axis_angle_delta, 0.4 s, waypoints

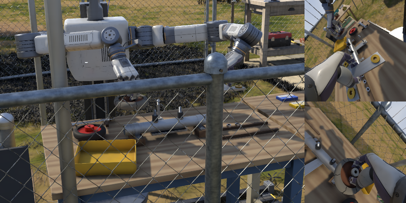R 589 87 177, -1 0 -100, 93 37 -1, 27, tips 16 26 124, 24 67 125, 6 67 125, -10 43 56, -22 41 51. L 518 460 167, 3 0 -100, -13 99 0, 34, tips 15 -22 124, 23 -71 126, 6 -71 125, -11 -43 56, -22 -42 51. Base. Camera 2090 -86 651, -94 16 -31, 17 98 -2

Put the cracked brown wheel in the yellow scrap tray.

right position: 9.6 -7.9 -1.7; rotation: 0.27 -0.92 -0.28 0.3; gripper: 1.2; thumb: 0.3 2.6 -0.9; index: -0.2 -1.5 -0.4; middle: 0.0 -1.3 -0.5; ring: 0.0 0.0 0.0; little: 0.0 0.0 0.0
left position: -0.1 -0.1 0.3; rotation: 0.75 -0.64 -0.18 0.1; gripper: 1.9; thumb: 0.3 -3.1 -1.0; index: -0.2 1.6 -0.4; middle: -0.1 1.6 -0.7; ring: 0.0 0.0 0.0; little: 0.0 0.0 0.0
base: 0.0 0.0 0.0
